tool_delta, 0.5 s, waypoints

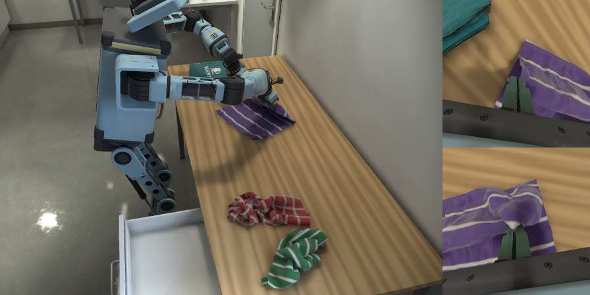R 255 1006 1526, 35 91 24, 57 0 -82, 3. L 117 1000 1731, 35 91 24, 74 -11 -66, 2. Base. Camera 1893, 0 64 77, 100 0 0

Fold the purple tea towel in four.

R436502513500486500498 L439483512505487500498 B500500500
